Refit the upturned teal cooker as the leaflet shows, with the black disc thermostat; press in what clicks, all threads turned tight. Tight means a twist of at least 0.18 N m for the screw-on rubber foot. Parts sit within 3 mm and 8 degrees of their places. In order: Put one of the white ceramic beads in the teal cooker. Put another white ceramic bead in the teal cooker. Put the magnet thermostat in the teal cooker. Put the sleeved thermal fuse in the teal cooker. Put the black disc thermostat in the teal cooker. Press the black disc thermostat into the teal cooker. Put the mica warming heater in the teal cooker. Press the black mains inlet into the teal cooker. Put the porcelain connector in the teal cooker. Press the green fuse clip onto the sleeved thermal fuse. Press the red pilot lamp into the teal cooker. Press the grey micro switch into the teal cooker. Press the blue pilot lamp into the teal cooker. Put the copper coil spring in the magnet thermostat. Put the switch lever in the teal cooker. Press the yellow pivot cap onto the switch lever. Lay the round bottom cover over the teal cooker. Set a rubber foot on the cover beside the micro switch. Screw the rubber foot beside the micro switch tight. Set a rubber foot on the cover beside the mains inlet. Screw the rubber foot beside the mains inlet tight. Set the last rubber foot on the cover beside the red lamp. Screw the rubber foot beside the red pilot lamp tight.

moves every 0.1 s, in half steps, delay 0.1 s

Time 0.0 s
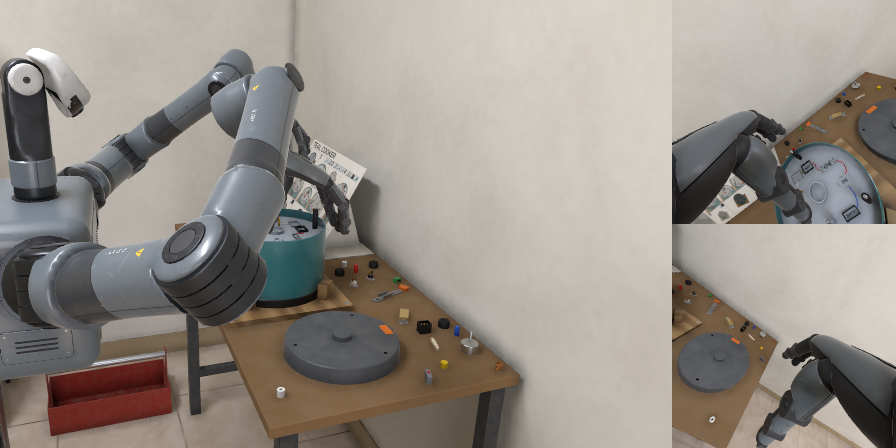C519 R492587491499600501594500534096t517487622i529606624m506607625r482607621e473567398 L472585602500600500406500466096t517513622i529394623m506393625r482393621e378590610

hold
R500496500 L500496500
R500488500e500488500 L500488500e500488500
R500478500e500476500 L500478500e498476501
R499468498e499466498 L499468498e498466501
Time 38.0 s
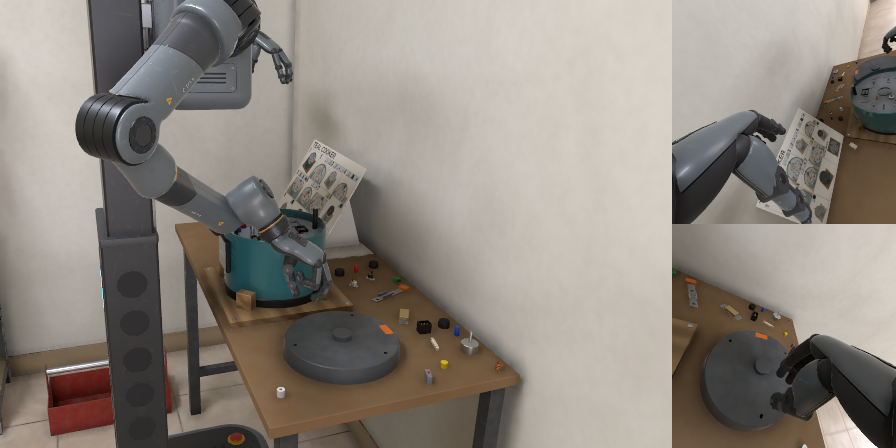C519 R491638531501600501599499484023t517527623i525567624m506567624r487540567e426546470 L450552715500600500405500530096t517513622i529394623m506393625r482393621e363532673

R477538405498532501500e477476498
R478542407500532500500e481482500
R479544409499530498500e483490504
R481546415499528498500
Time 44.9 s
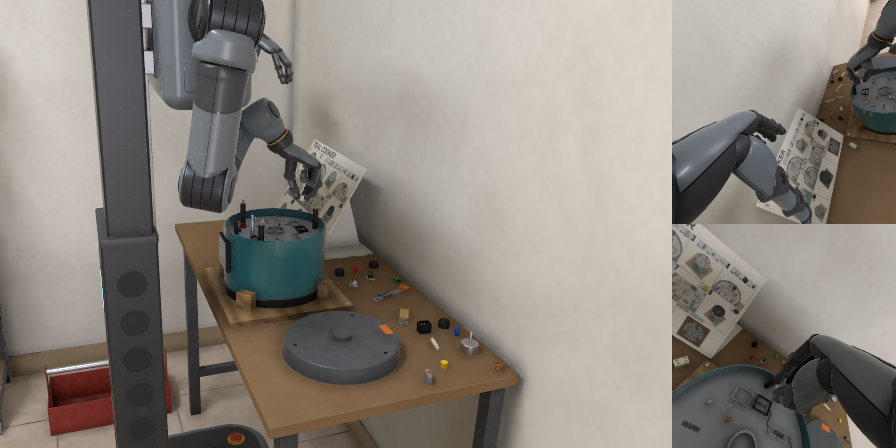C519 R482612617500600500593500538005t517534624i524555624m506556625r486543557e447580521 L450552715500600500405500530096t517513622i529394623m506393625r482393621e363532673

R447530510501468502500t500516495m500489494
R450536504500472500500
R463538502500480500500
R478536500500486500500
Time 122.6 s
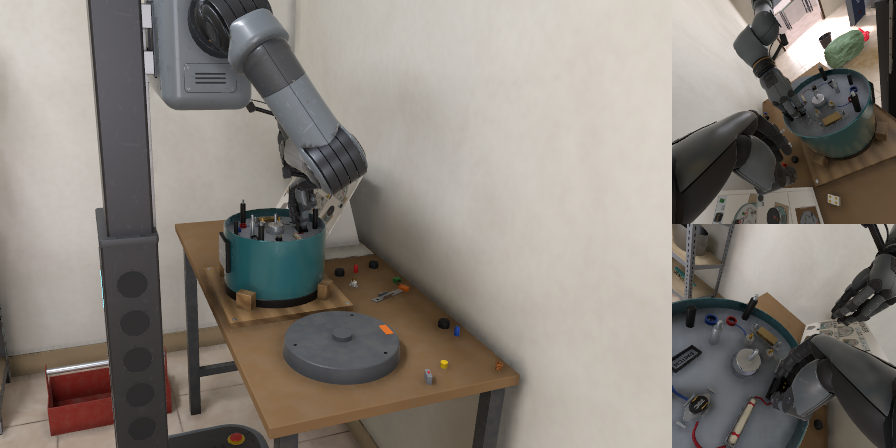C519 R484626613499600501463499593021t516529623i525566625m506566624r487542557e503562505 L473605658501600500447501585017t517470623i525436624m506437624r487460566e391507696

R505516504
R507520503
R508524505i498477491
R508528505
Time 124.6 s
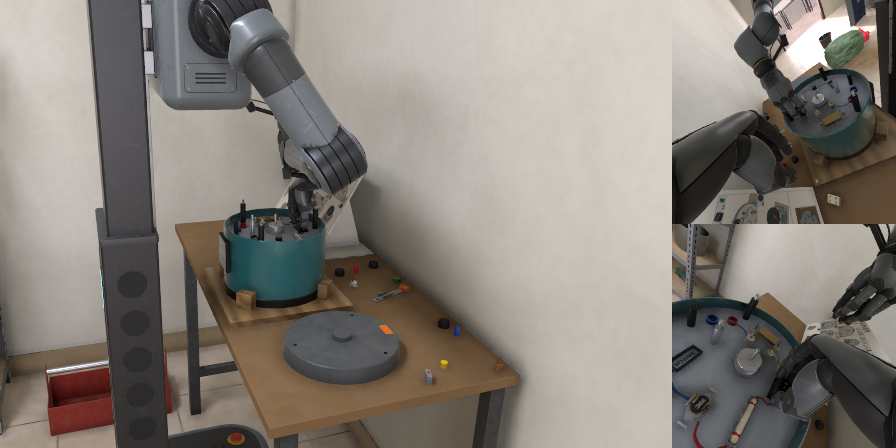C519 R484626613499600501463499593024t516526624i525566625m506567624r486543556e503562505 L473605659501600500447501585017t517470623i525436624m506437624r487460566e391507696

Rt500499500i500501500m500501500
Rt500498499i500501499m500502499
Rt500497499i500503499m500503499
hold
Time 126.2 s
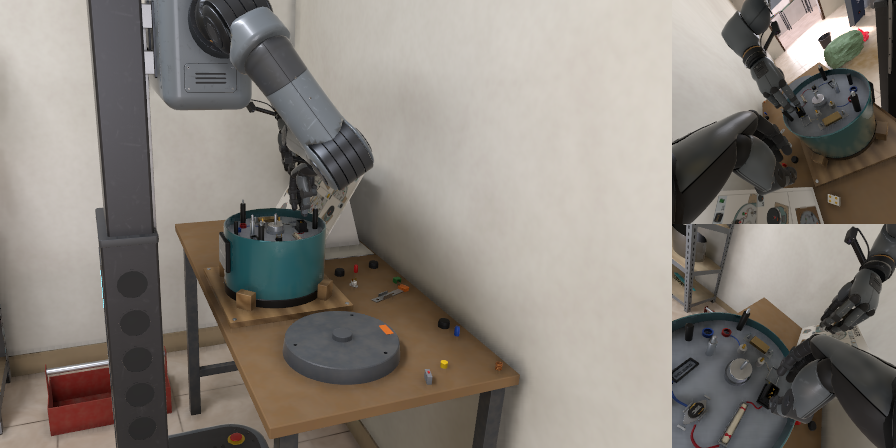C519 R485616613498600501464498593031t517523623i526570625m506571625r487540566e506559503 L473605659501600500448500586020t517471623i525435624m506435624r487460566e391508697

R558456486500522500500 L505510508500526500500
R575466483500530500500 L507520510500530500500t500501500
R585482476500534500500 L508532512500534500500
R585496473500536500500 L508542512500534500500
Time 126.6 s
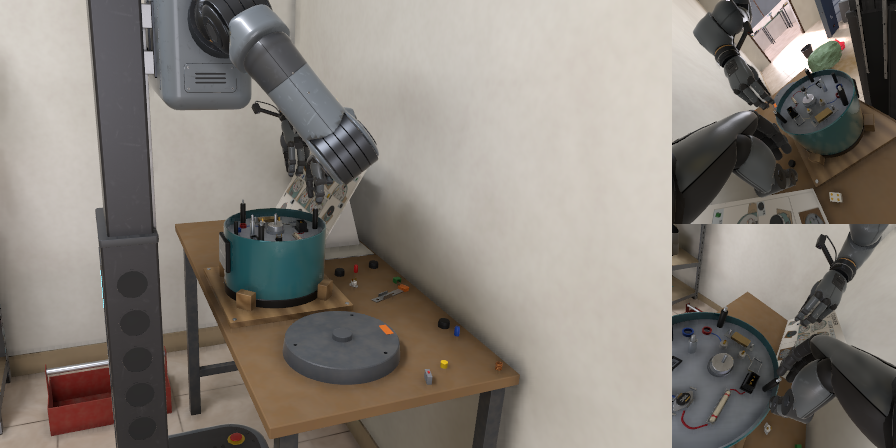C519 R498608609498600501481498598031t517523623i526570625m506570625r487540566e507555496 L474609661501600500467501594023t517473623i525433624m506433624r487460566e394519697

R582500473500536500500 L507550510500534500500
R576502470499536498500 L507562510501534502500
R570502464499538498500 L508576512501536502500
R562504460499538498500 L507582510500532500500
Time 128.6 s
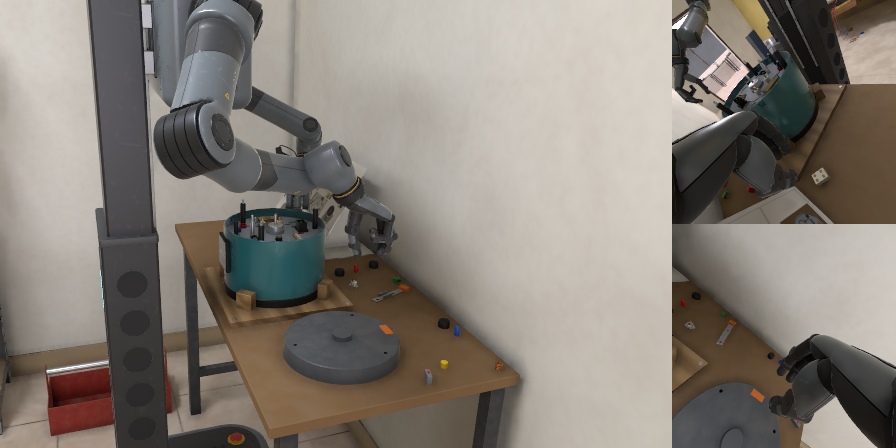C519 R521620545500600500592500540031t517523623i526570625m506570625r487540566e451547464 L477640665501600500511500599024t517473623i525433624m506433624r487460566e409545691

hold
hold
hold
hold
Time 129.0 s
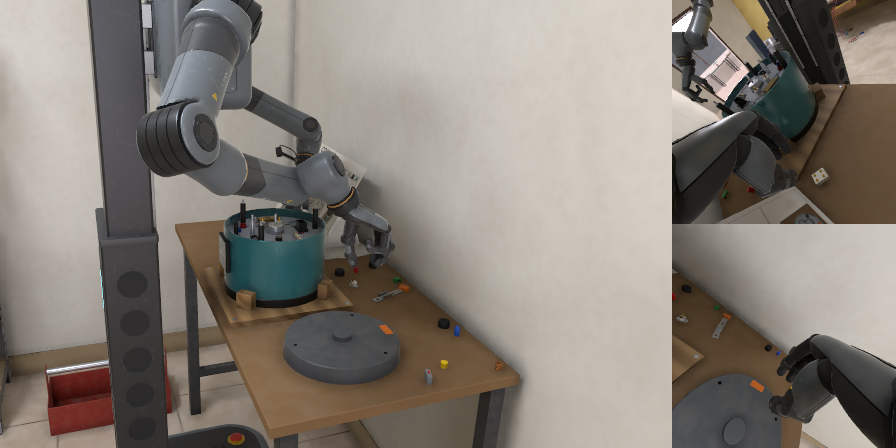C519 R521622543500600500593500537031t517523623i526570625m506570625r487540566e449548464 L477640665501600500511500599024t517473623i525433624m506433624r487460566e409545691

R498504501 L500504500
R500516500e503516501 L500516500e502514503
R500532500e503534498 L500532500e502530503
R500546500e502544499 L500544500e500544500
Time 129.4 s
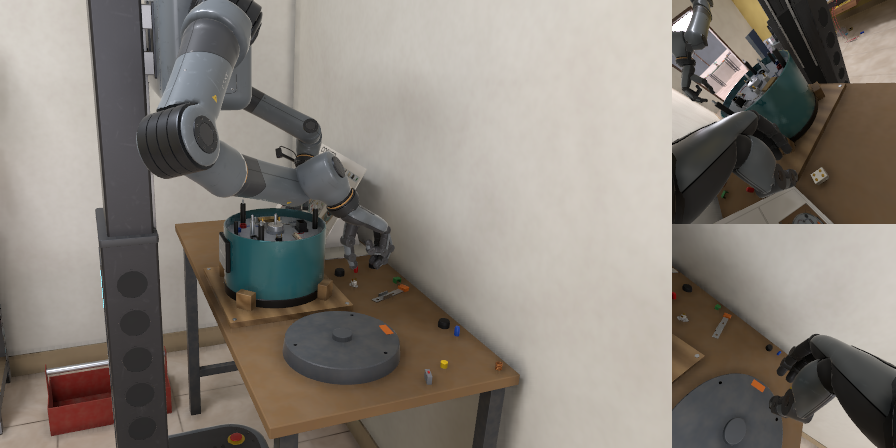C519 R521624543500600500593500537031t517523623i526570625m506570625r487540566e449549464 L477642665501600500511500599024t517473623i525433624m506433624r487460566e409547691

R500552500e499546503 L500550500e502548496
R500548500e499544503 L500548500e503546498
R500542500e498542501 L500544500e502542499
R500536500e500540500 L500536500e498538501
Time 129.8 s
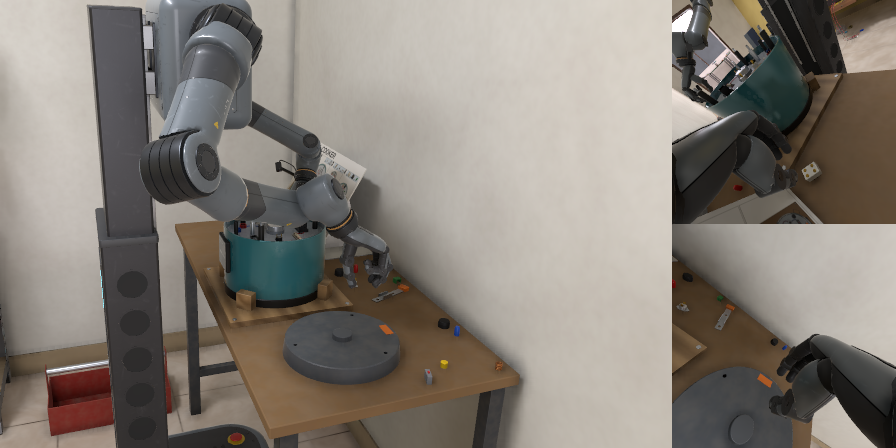C519 R521636543500600500593500537031t517523623i526570625m506570625r487540566e449561464 L477654665501600500511500599024t517473623i525433624m506433624r487460566e410559690

R500522500e502530496 L500522500e496528505
hold
hold
hold
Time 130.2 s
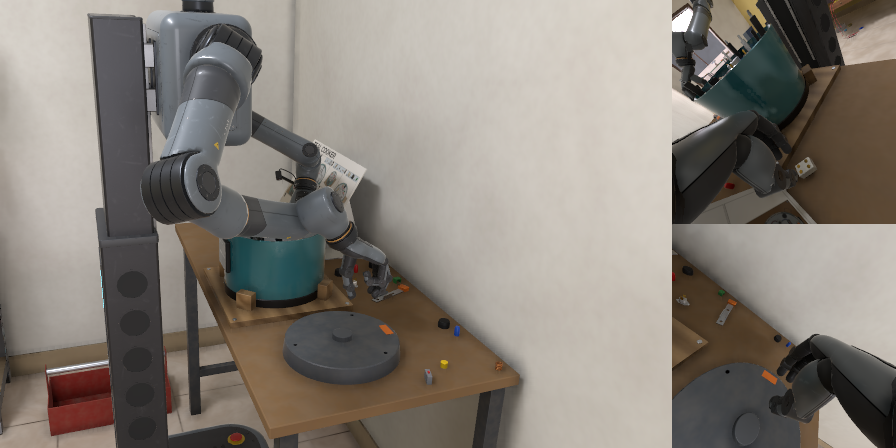C519 R521640543500600500593500537031t517523623i526570625m506570625r487540566e449565464 L477658665501600500511500599024t517473623i525433624m506433624r487460566e409562691

hold
hold
L496514500
L491528501
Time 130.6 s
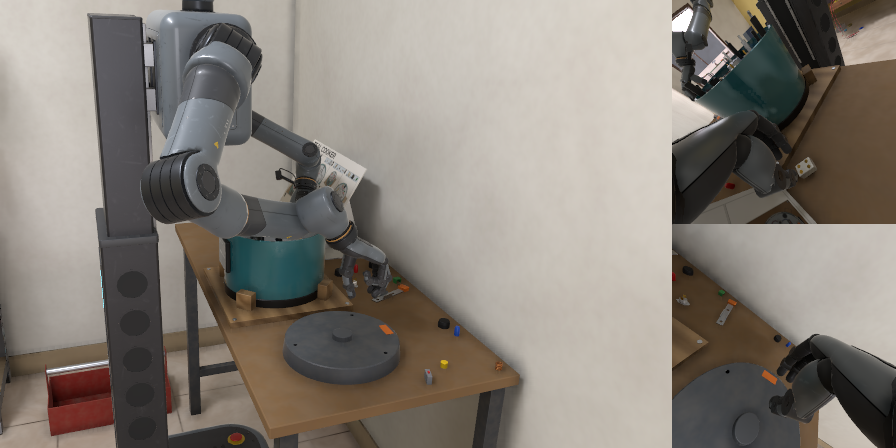C519 R521640543500600500593500537031t517523623i526570625m506570625r487540566e449565464 L477659665501600500511500599024t517473623i525433624m506433624r487460566e409563691

L488536500501500502500
L488538500
L494534499
L499526498
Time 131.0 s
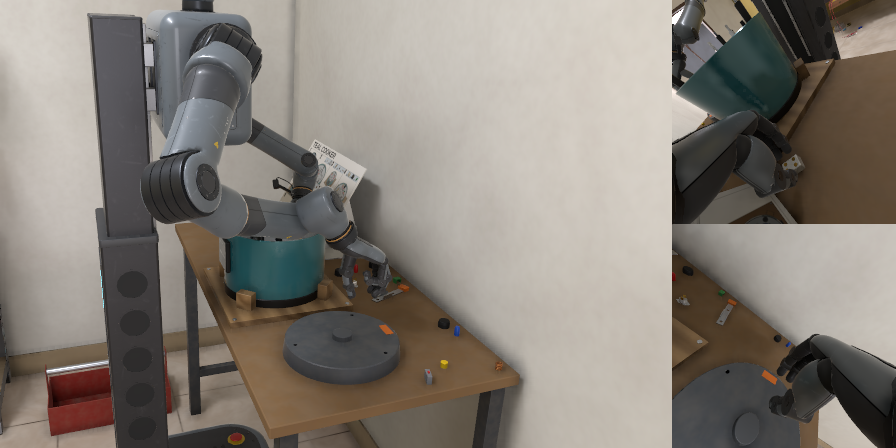C519 R521640543500600500593500537031t517523623i526570625m506570625r487540566e449565464 L474667665500600500511500599024t517473623i525433624m506433624r487460566e410567688

L500516500
L500510500
hold
hold
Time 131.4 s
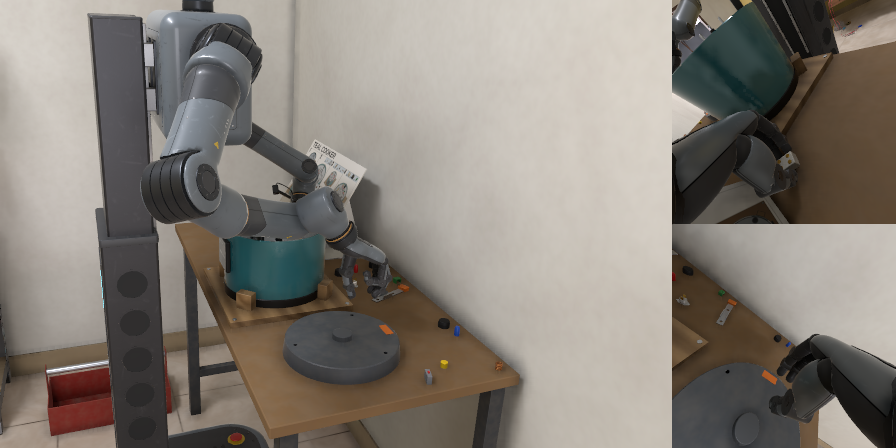C519 R521640543500600500593500537031t517523623i526570625m506570625r487540566e449565464 L474669665500600500511500599024t517473623i525433624m506433624r487460566e411568687

Lt500498500i500501500m500502500
Lt500496500i500504500m500504500
Lm500504500
Lt500497500i500504500m500504500
Lt500501500i500499500m500504500
Lt501495499i500502499m500502499
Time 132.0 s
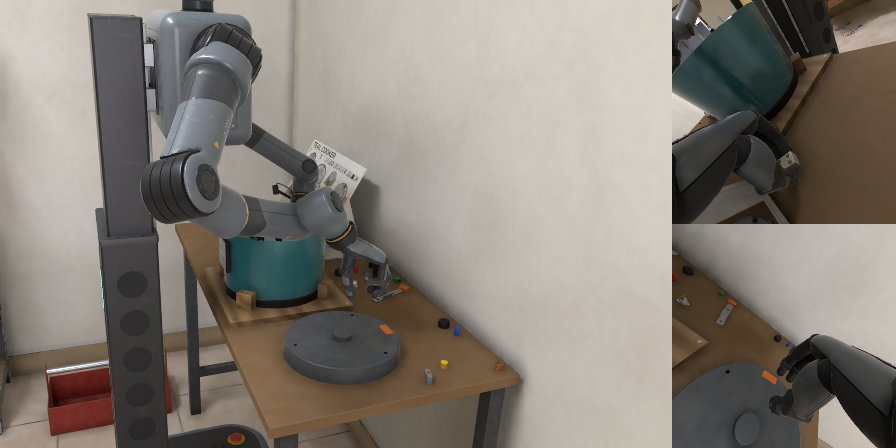C519 R521640543500600500593500537031t517523623i526570625m506570625r487540566e449565464 L474669665500600500511500599018t517471624i525437625m506437625r487460566e411568687

Lt502484495i499507498m500505497r500499498
Lt503474490i499512496m500510495r500500497
Lt503474490i499513496m500512495r500500497
Lr500500497
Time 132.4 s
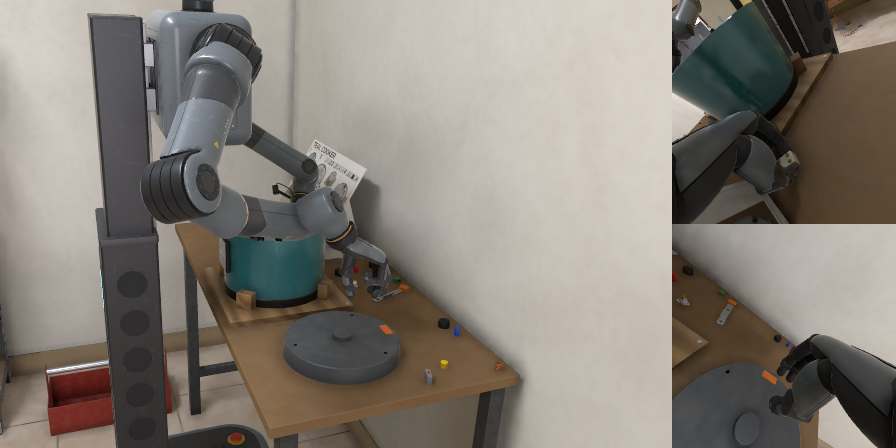C519 R521640543500600500593500537031t517523623i526570625m506570625r487540566e449565464 L474669665500600500511500599014t517468622i525437624m506437624r487460564e411568687

Li499514496r500500497
Lr500500497
Lt502475491r500500497
L500498500
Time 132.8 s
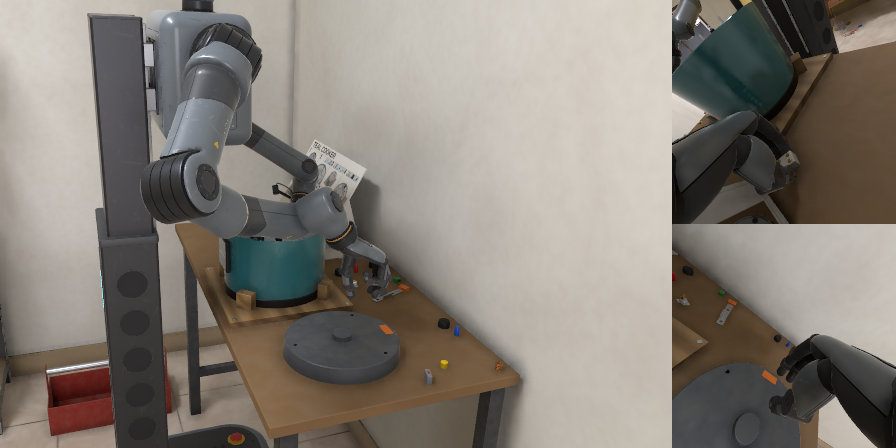C519 R521640543500600500593500537031t517523623i526570625m506570625r487540566e449565464 L474669665500600500511500599014t517468623i525437625m506438624r487460560e411568687

L500482500i499513495r500499498
L500460500
L499436498500502500500
L498418494500504500500t504475490r500499498
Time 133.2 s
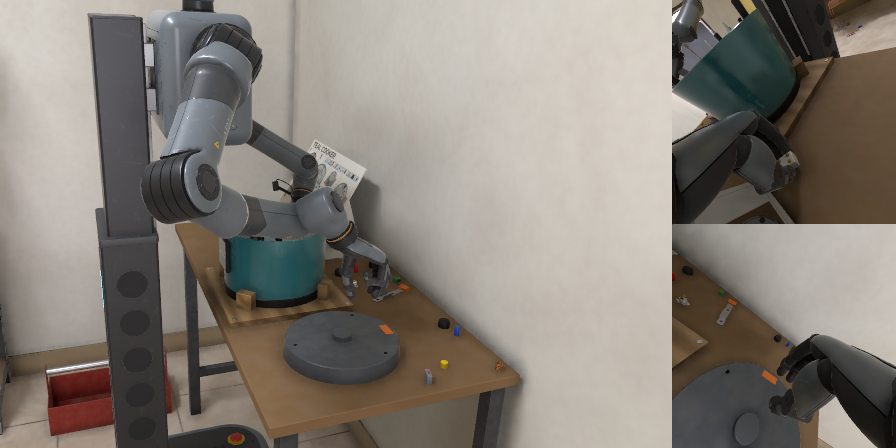C519 R521640543500600500593500537031t517523623i526570625m506570625r487540566e449565464 L474663665500600500512500599014t516468623i525438624m506438624r487459558e408564690

L501408487500508500500
L501406480498514501500
L503406472498520501500
L504408466498524501500
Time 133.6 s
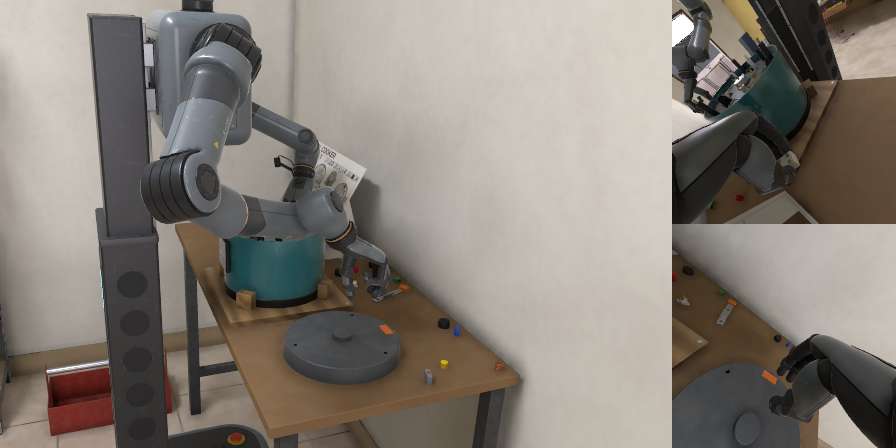C519 R521640543500600500593500537031t517523623i526570625m506570625r487540566e449565464 L475645662500600500518500598014t516468623i525437624m506438624r486458556e406556694

L506412461500528500500
L507414455500532500500e525474513
L506424453499534503500
L505438452499534503500
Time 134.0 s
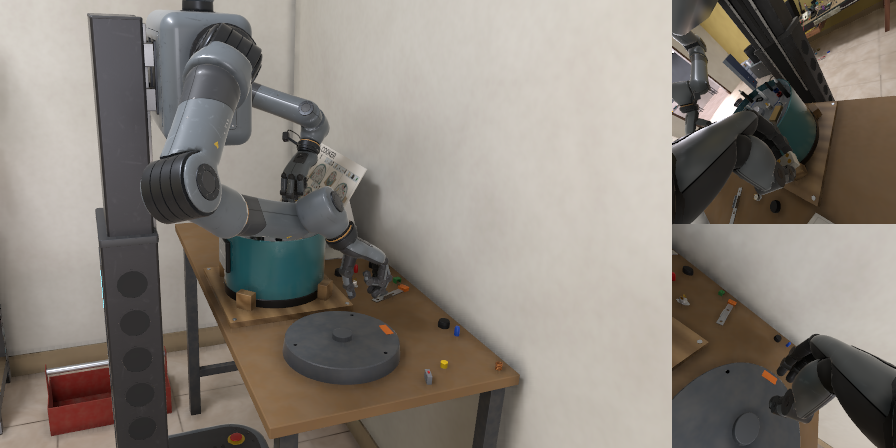C519 R521640543500600500593500537031t517523623i526570625m506570625r487540566e449565464 L476623652501600500542500591014t516468623i525437624m506438624r486458556e410548697

L506458451500534500500
L507474452500534500500
L507488452498534501500
L506500451498534501500
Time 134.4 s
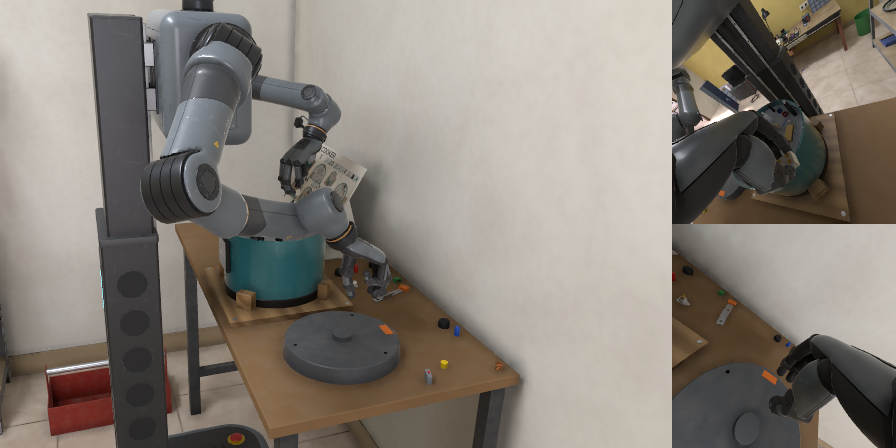C519 R521640543500600500593500537031t517523623i526570625m506570625r487540566e449565464 L477615642500600500564500577014t516468623i525437624m506438624r486458556e420552696

L506508451500534500500
L507510452500534500500
L506512451500534500500
L506514453500534500500
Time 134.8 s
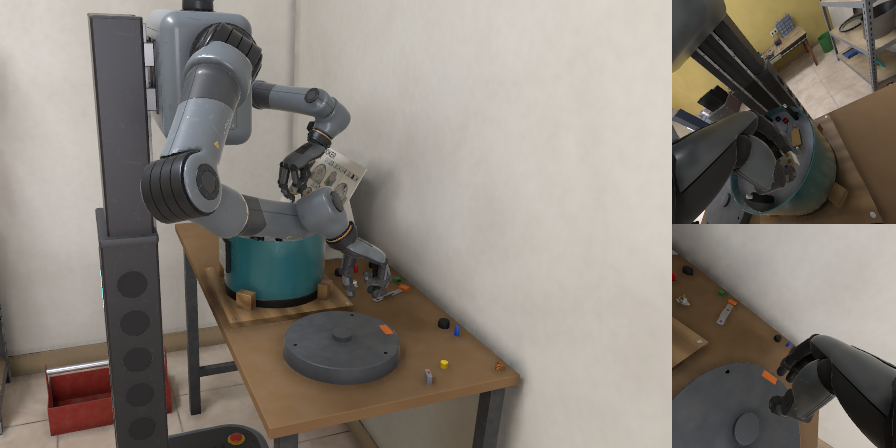C519 R521640543500600500593500537031t517523623i526570625m506570625r487540566e449565464 L478616631500600500582500557014t516468623i525437624m506438624r486458556e431560692

L505526456500530500500
L503536465500524500500e544514479
L502538482500514500500e533496493
L502536496e515496497
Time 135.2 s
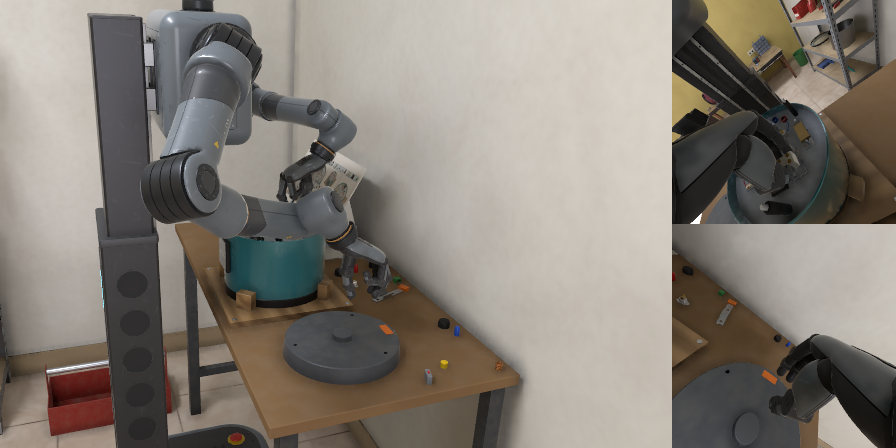C519 R521640543500600500593500537031t517523623i526570625m506570625r487540566e449565464 L479623622500600500592500539014t516468623i525437624m506438624r486458556e441563687

L500522500
L497506499
hold
hold
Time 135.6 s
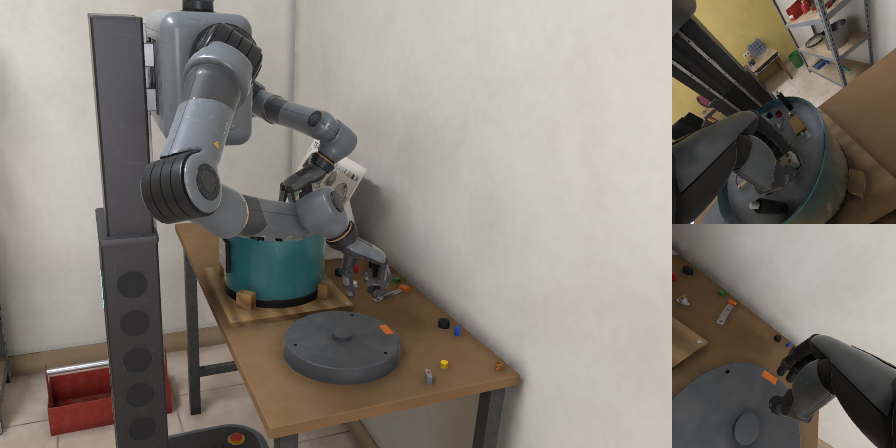C519 R521640543500600500593500537031t517523623i526570625m506570625r487540566e449565464 L479627622500600500592500538014t516468623i525437624m506438624r486458556e441563687

L503500501490502507500
L504502502482504512500
R500500500 L502502503481504515500
L501502502483502514500
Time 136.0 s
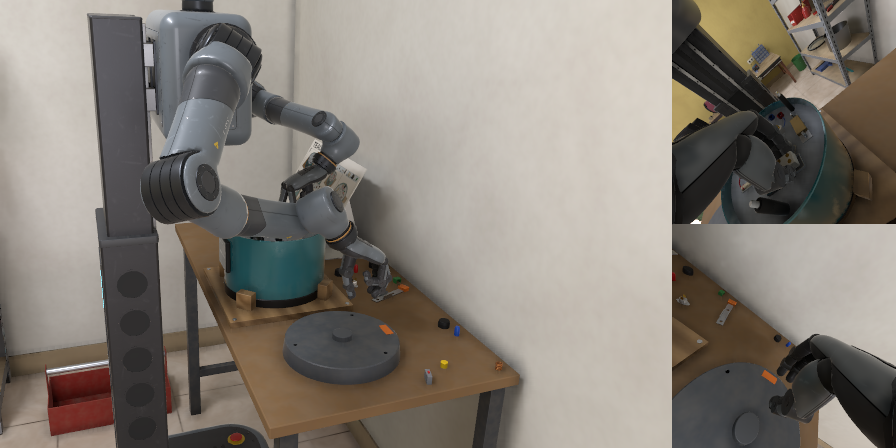C519 R521640543500600500593500537031t517523623i526570625m506570625r487540566e449565464 L479627622495600493593507537014t516468623i525437624m506438624r486458556e441563687

L500504500
L500506500497500502500
L501506502
L500502504
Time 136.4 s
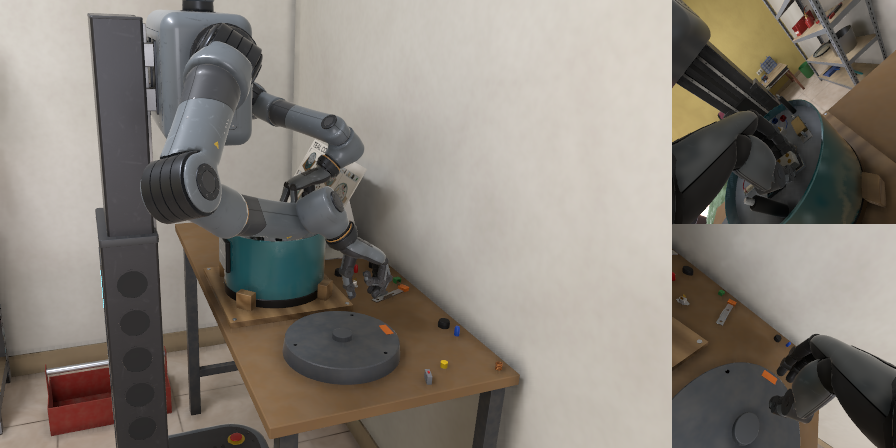C519 R521640543500600500593500537031t517523623i526570625m506570625r487540566e449565464 L479628622489598485592516535014t516468623i525437624m506438624r486458556e441564686

L503500508
L503500508502500499500
L501500502507500496500
L499502498513500491500
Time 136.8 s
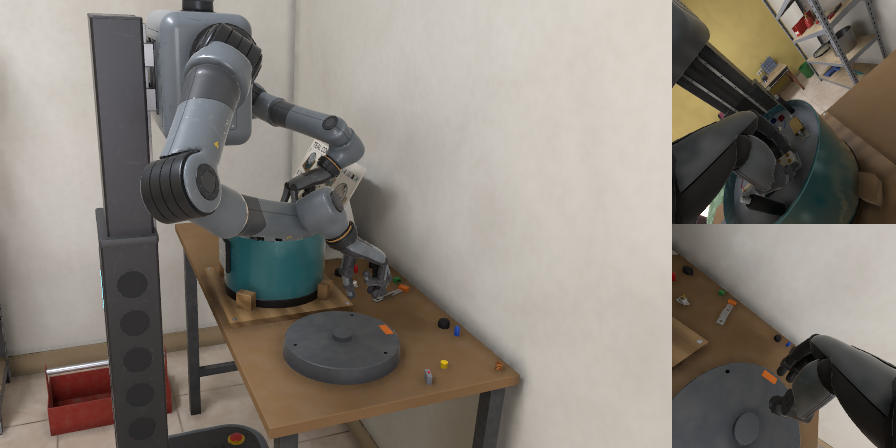C519 R521640543500600500593500537031t517523623i526570625m506570625r487540566e449565464 L480628623489598485592516535014t517468623i525437624m506437624r486458556e441564686

L498502497518500491500
L500502496518500491500
L499504498510500493500
L499504498
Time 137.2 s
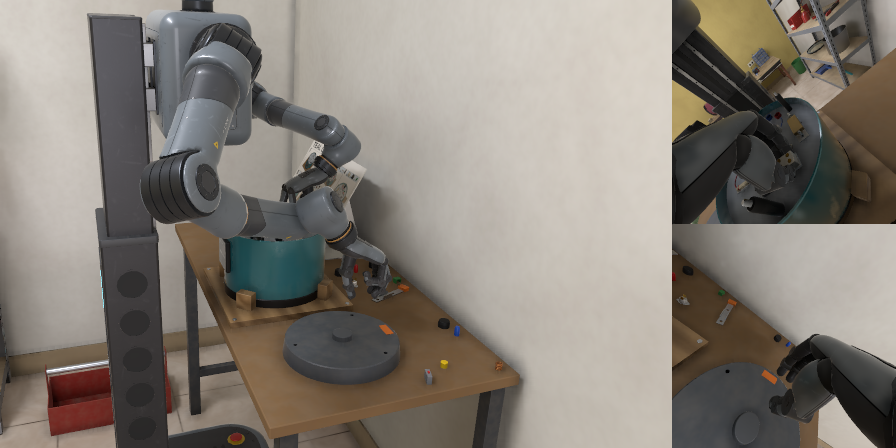C519 R521640543500600500593500537031t517523623i526570625m506570625r487540566e449565464 L479629622496600497593505536014t517468623i525437624m506437624r486458556e442564686

L499504498
L501506497
hold
hold
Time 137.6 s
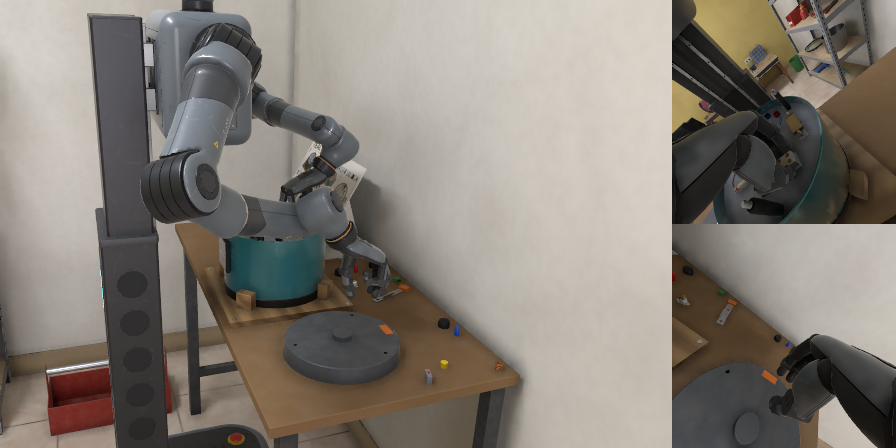C519 R521640543500600500593500537031t517523623i526570625m506570625r487540566e449565464 L479629622497600498593504536014t517468623i525437624m506438624r486458556e442564686

Lt503482494i499511497m500509497
Lt501494498i500504499m500503499
Lt500501500i500499500m500499500
hold
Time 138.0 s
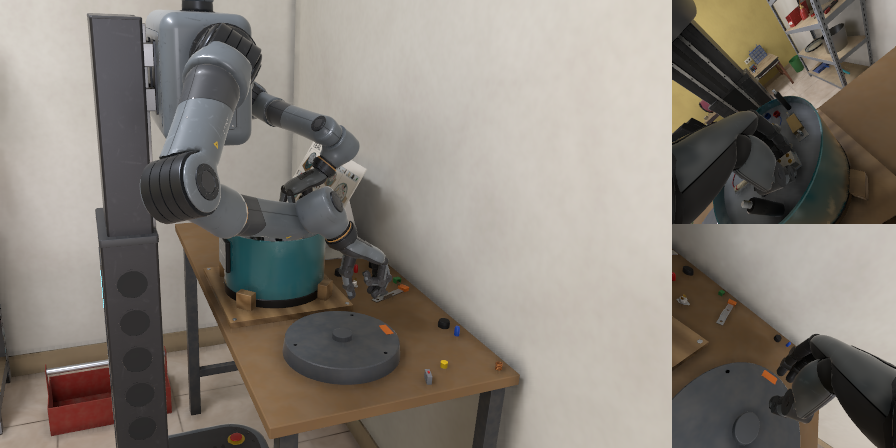C519 R521640543500600500593500537031t517523623i526570625m506570625r487540566e449565464 L479629622497600497593504536016t517470623i525436625m506437623r486458556e442564686

Lt500501500i500498500m500498501
Lt500501500i500498500m500498501
L499500498
L499486498i500500499m500497501
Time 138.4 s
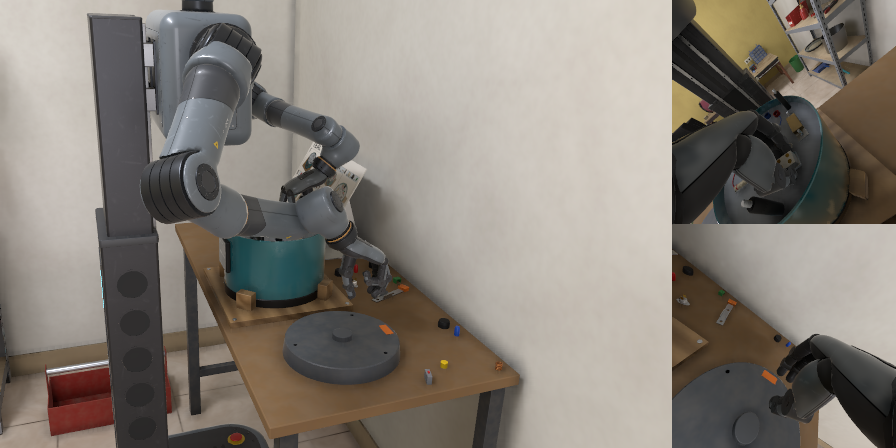C519 R521640543500600500593500537031t517523623i526570625m506570625r487540566e449565464 L479629622497600498593504536020t517471623i525434625m506435624r486458556e442564686

L500470500502500499500i500501500
L500464500502500496500t500501500m500499500r500501502
L497468499501500494500i500499500r500501505
L497482499i500499500r500501505
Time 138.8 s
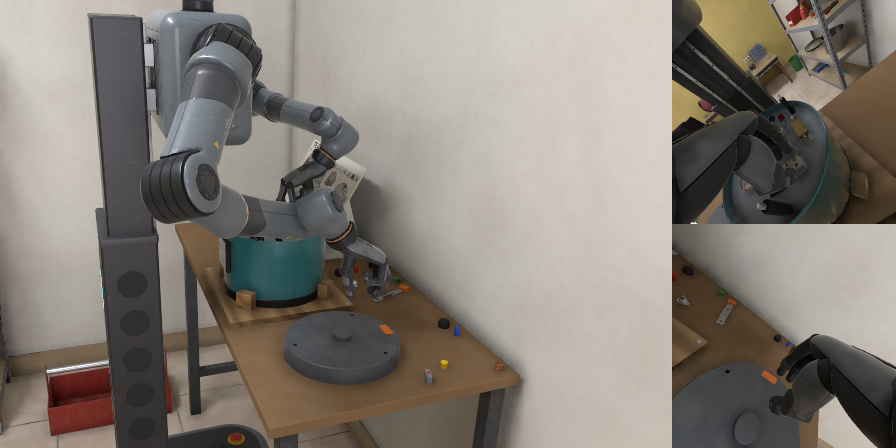C519 R521640543500600500593500537031t517523623i526570625m506570625r487540566e449565464 L479622622499600499593501536021t517472623i525435624m506434624r487459558e442561688

L500494500502500499500t500501500r500501506
Lr500501505
Lr500500504
Ri500501500
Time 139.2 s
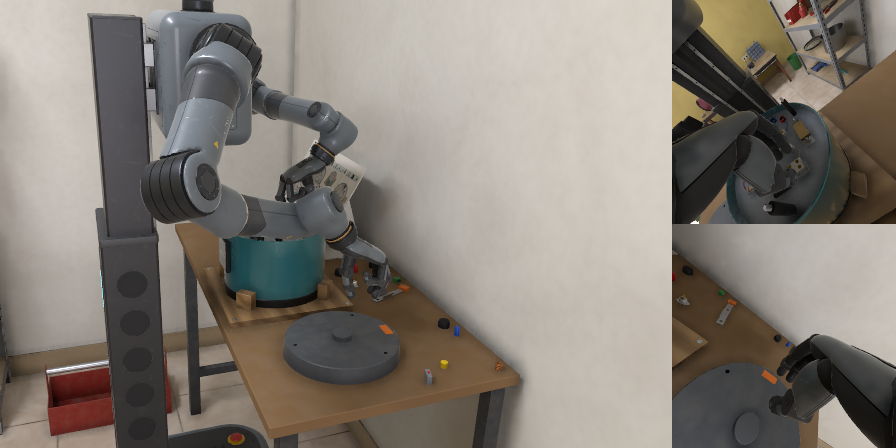C519 R521640543500600500593500537031t517523623i526570625m506570625r487540566e449565464 L479621622500600499593500536022t517472623i525434624m506434624r487460565e442561688

Rt500497501i501506501m500496497
Rt500486502i502517502m500483486 Lr500500501
Rt500474501i503527501m500477471
Rt500470498i502527498m500482462
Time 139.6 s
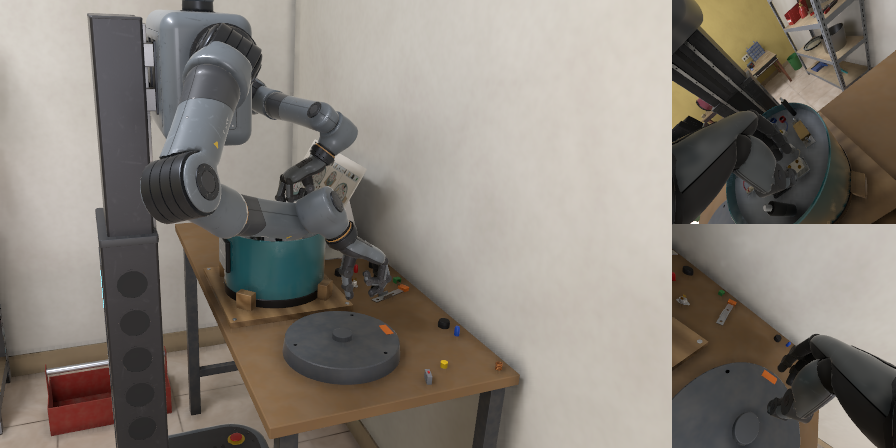C519 R521640543500600500593500537045t517509626i527588627m506553609r487540566e449565464 L479621622500600499593500536022t517472623i525434624m506434624r487459566e442561688

Rt501478496i502517496m500491471
Rm500497482
Rt500496499m500499491
hold
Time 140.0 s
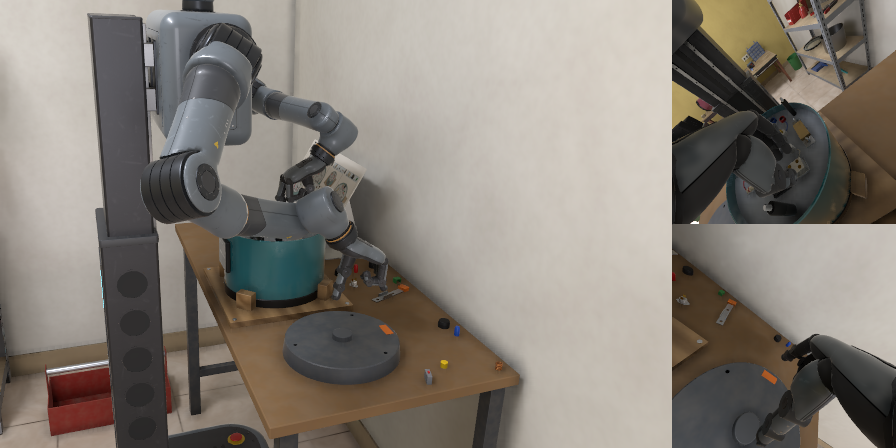C519 R521640543500600500593500537068t517488622i529602625m506544578r487540566e449565464 L479621622500600499593500536022t517472623i525434624m506434624r487459567e442561688

hold
hold
Re533480485
R499500498e566460474
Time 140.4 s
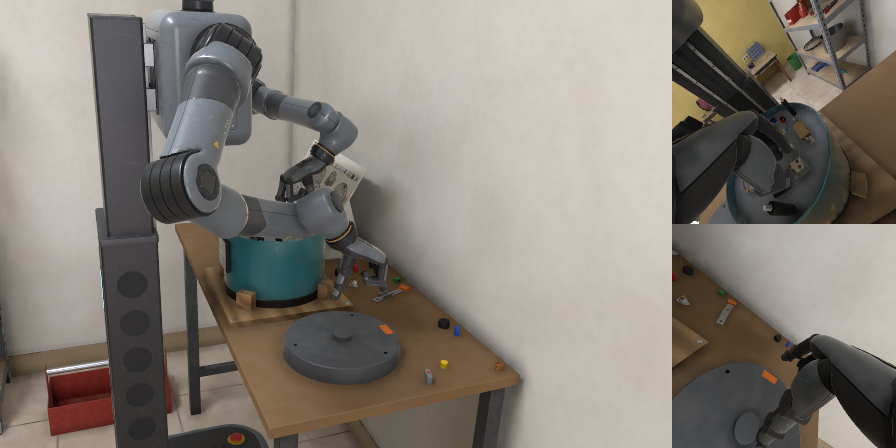C519 R521640543500600500593500537069t517487622i529601625m506544575r487540566e452563462 L479621622500600499593500536022t517472623i525434624m506434624r487459567e442561688

R502500496498500501500e577454476
Re576452482
Re576452489 L500500500
R499500498e571454495
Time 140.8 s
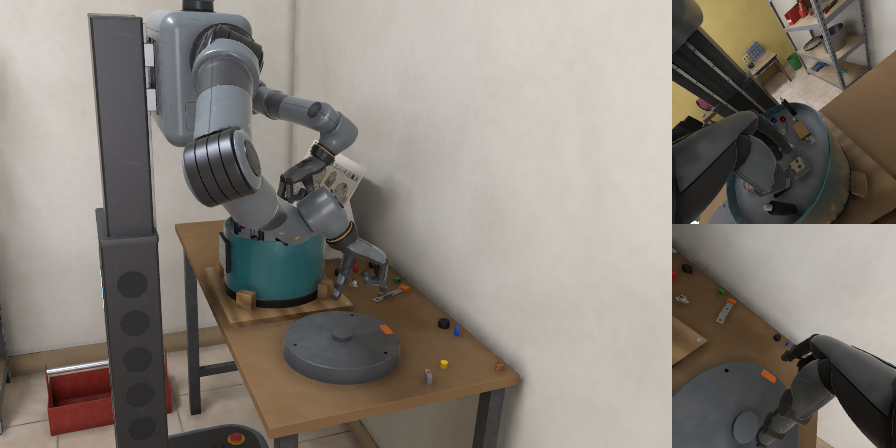C519 R521640543500600500593500537069t517487622i529601625m506544575r487540566e469553458 L479622622500600499593500536022t517472623i525434624m506434624r487459567e442561688

R501500497500500500500e567456500
Re563460505
Re558462508
R499500498500500500500e553466511
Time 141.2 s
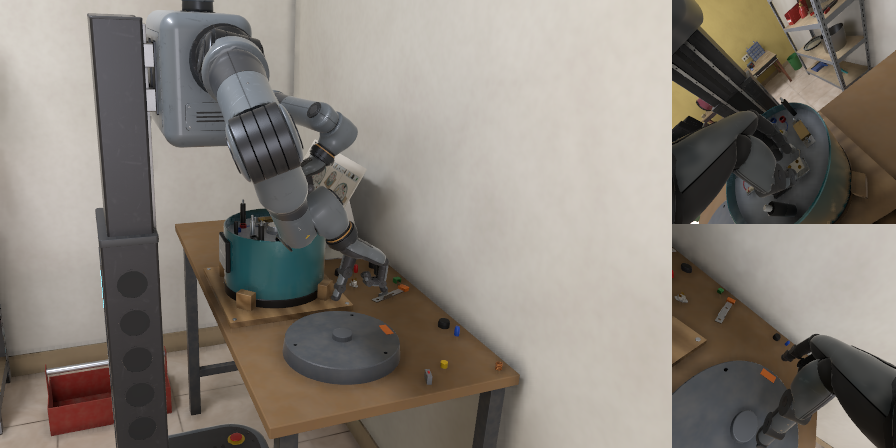C519 R521640543500600500593500537069t517487622i529601625m506544575r487540566e479546459 L479622622500600499593500536022t517472623i525434624m506434624r487459567e442561688

R501500497e548468512
Re544470512
Re539472513
R500500500e537478517
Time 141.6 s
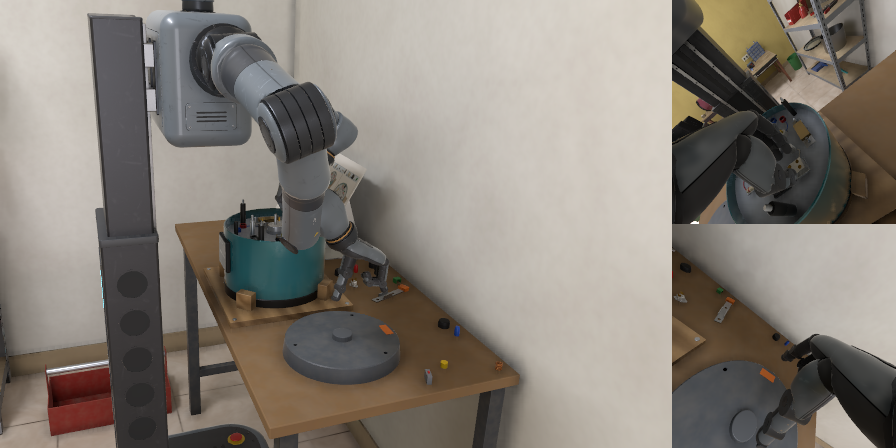C519 R521640543500600500593500537069t517487622i529601625m506544575r487540566e492538462 L479621622500600499593500536022t517472623i525434624m506434624r487459567e442561688

Re535480518
hold
R500498500
R499500498
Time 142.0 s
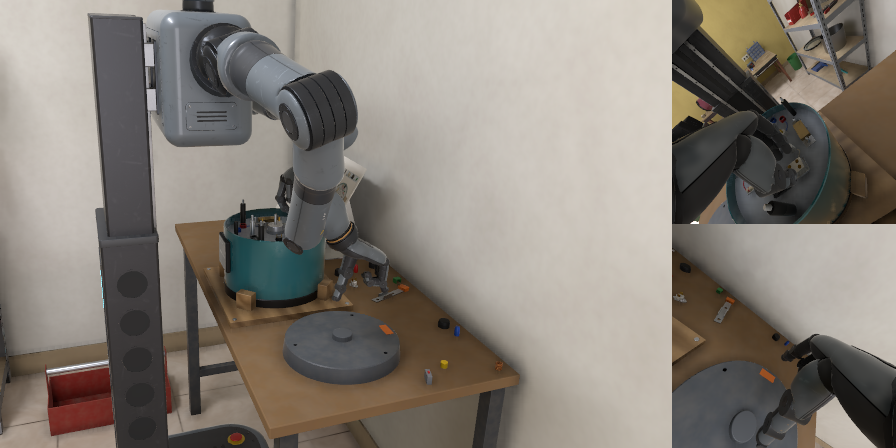C519 R521640543500600500593500537069t517487622i529601625m506544575r487540566e497535464 L479622622500600499593501536022t517472623i525434624m506434624r487459567e442561688

hold
hold
R508500512t500506502i500498500 L498496508500494500500
R517498527t500512502i499492500 L495494518500484500500
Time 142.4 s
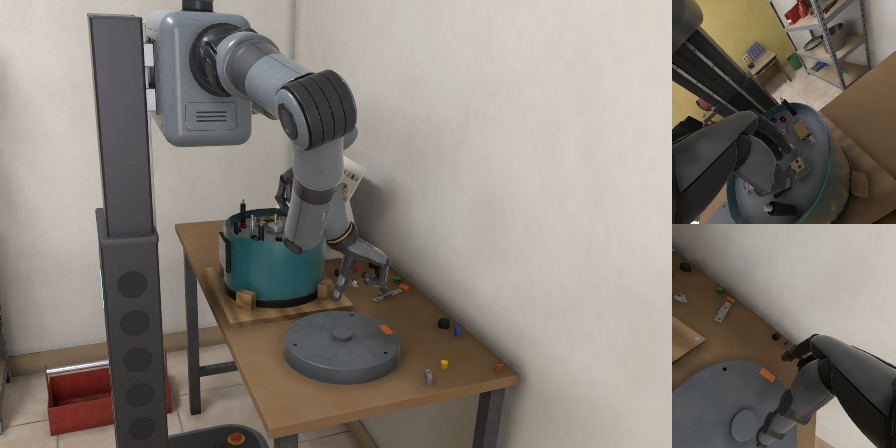C519 R521640543500600500593500537067t517489622i528600625m506544575r487540566e497536464 L479621623500600499593500538022t517472623i525434624m506434624r487459567e441561688

R527498542t500513501i499491499 L493494526500476500500
R535500551t500511500i500493499 L491496534500470500500
R542500561t499509499i499493499e536536537 L489498538500466500500
R546500568500502500500t500511500i499489500e541538545 L489498538500464500500
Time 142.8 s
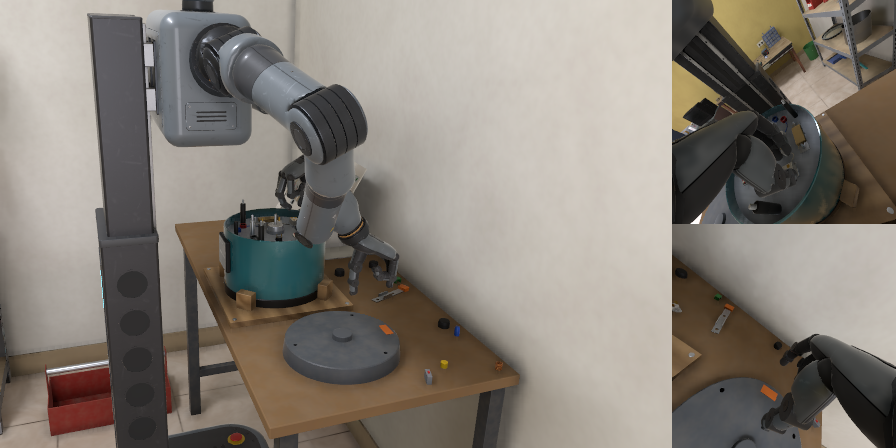C519 R528640552500600500593500537048t517503624i528590625m506544575r487540566e500541467 L478620628500600499584500554022t517472623i525434624m506434624r487459567e434558692

R546502570t500513500i499489500e540538548 L489498538500464500500
R544504572t500512500i499488500 L489500538500464500500
R542504573t500509500i499488500 L490502540500464500500
R540506572t500507500i499489500 L490502540500464500500
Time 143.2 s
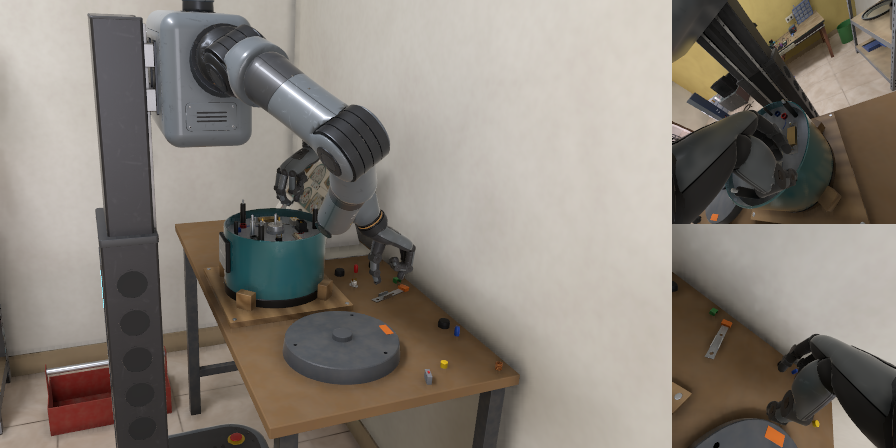C519 R539641570499600500593501536024t517518624i526573625m506544575r487540566e511551481 L475620638500600500563500578022t517472623i525434624m506434624r487459567e420551697

R538508573t500507500i499494500 L490504540500464500500
R536508574t500502500i499494499e530528564 L489506538499466498500
R531510578t501518495i498480493m500500497r500500498e527526568 L489508538499464498500
R527512578t500503500i500499500m500500499r500500501e521528570 L489510538500464500500
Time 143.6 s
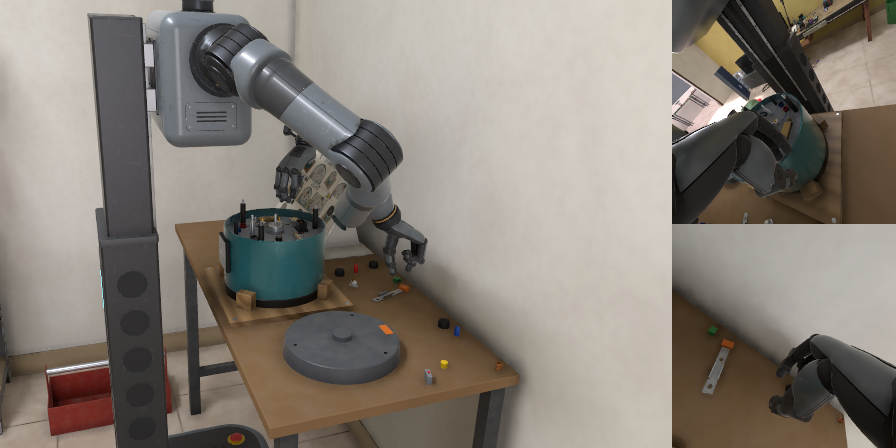C519 R546643585499600500593501536014t517524624i525565624m506544575r487540566e516557491 L473621646500600499542500591022t517472623i525434624m506434624r487459567e412545699

R520514578500502500500t501511498i500493498m500500499r500500499e515530571 L490512540500464500500
R513516580t500494502i501510503m500500501r500500501e510528574 L489512538500464500500
R506518579m500500501e506528575 L489514538500466500500
R501522578t499494501e498528575 L490516540500464500500
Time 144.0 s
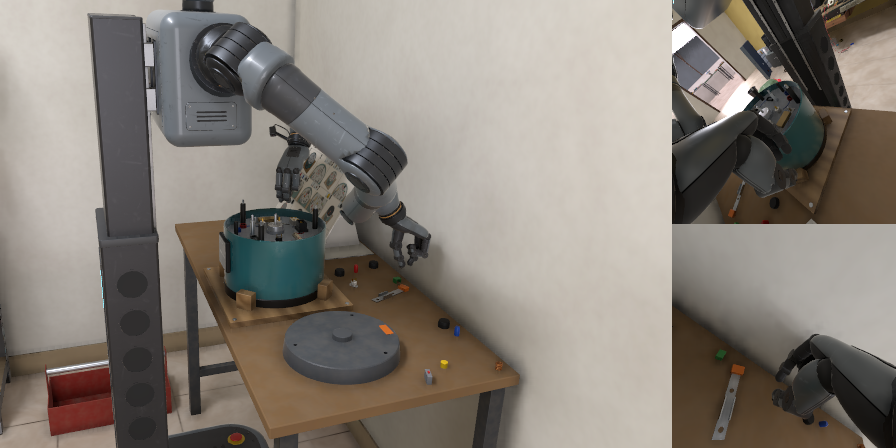C519 R550648604498600500594502535008t517529623i525563624m506544574r487540566e520564512 L471624656500600499512501599022t517472623i525434624m506434624r487459567e401536699

R492524576e494528575 L490518540500464500500
R488528574e488526574 L490518540502464499500
R487530561502502499500e485524565 L489520538500464500500
R487528549e483518554 L489522538500464500500
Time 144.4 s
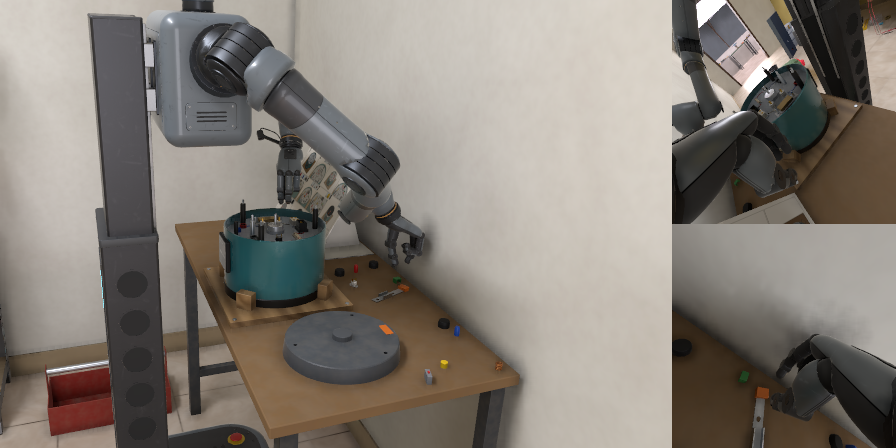C519 R548654620498600500594502534012t517527623i525566625m506544575r487540566e518570528 L468629664500600500484500599022t517472623i525434624m506434624r487459567e396530698

R490526535 L491526537500464500500
R494520523 L491528537500466500500
R497512509 L490532535502468499500
L490534533502470499500
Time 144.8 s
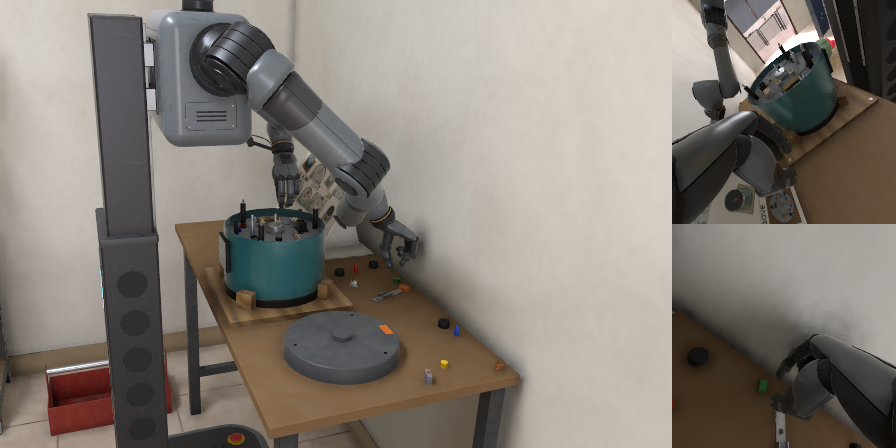C519 R546658626498600501594502534012t517527623i525566625m506544575r487540566e515572535 L466634672500600500461500592022t517472623i525434624m506434624r487459567e394528698

L492532524500476500500
L495526515500484500500
L498516508500492500500
hold
